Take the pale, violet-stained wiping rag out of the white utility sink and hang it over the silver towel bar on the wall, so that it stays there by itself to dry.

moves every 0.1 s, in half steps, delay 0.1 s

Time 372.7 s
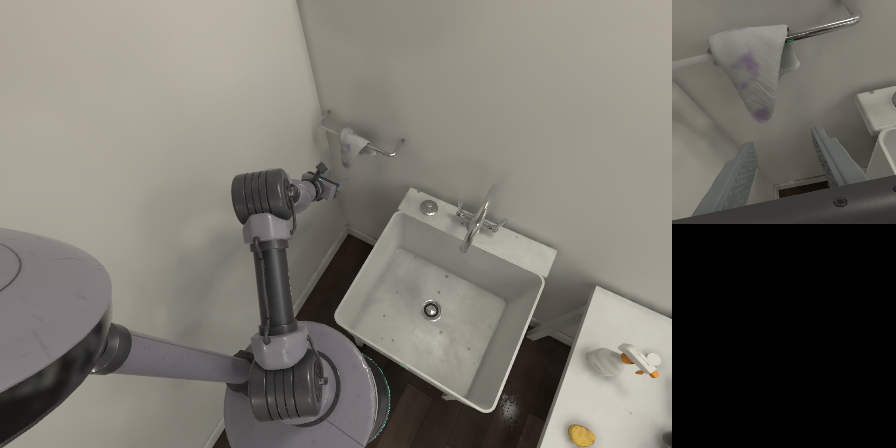C564 R471754416537568563586500449058e450638334

hold
hold
hold
hold
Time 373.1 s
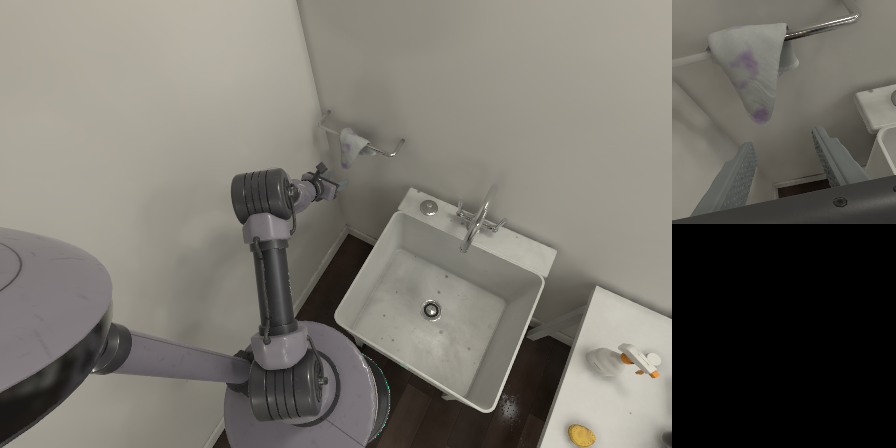C564 R471754416537568563586500449061e449638333

hold
hold
hold
hold
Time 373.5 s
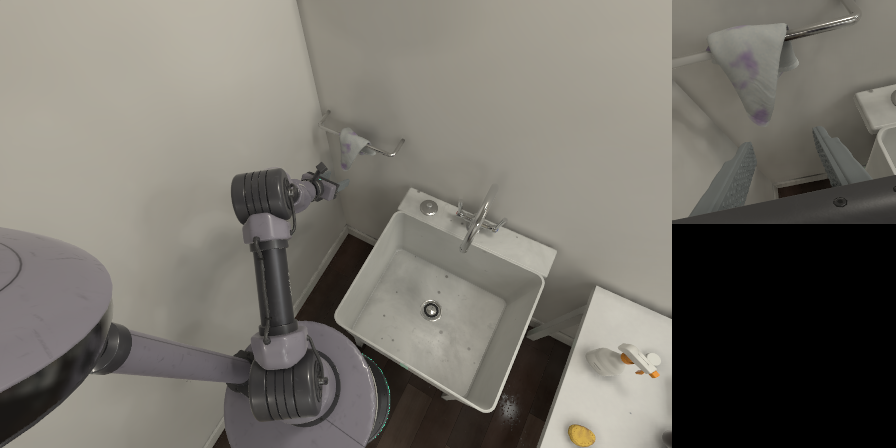C564 R471754416537568563586500449061e449638333

hold
hold
hold
hold
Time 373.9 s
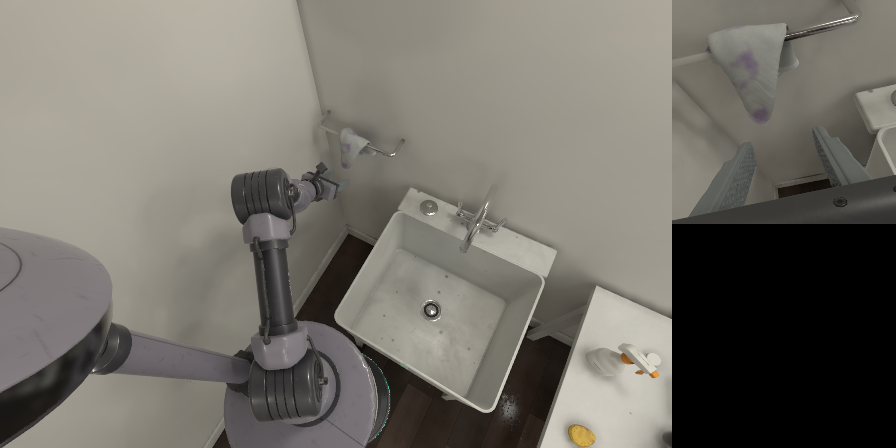C564 R471754416537568563586500449061e449638333

hold
hold
hold
hold
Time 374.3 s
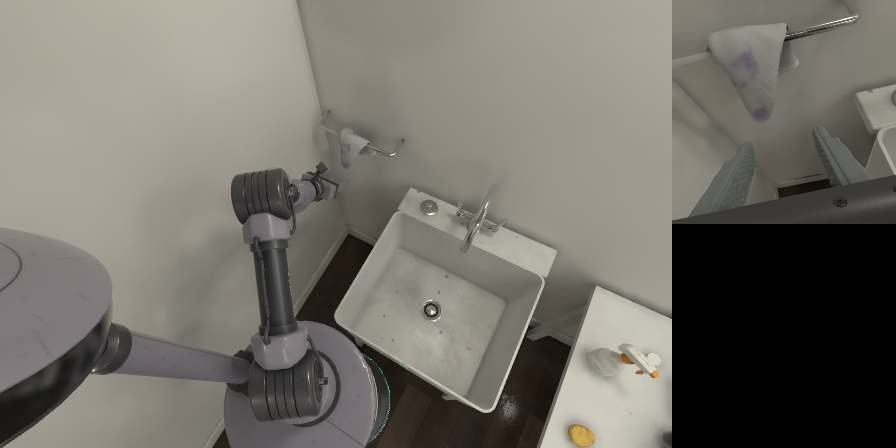C564 R471754416537568563586500449061e449638333

hold
hold
hold
hold
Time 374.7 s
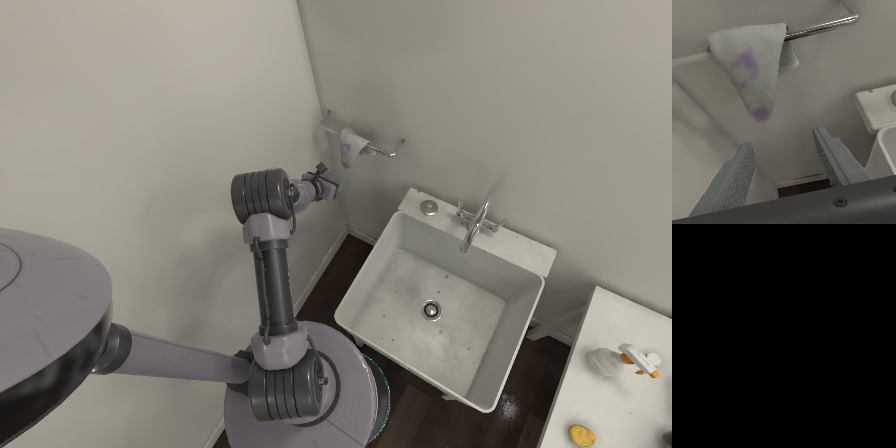C564 R471754416537568563586500449061e449638333

hold
hold
hold
hold
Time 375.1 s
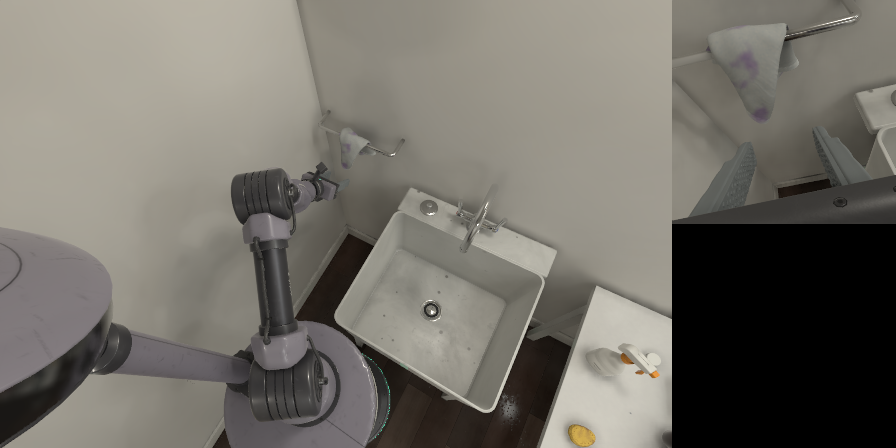C564 R471754416537568563586500449061e449638333

done
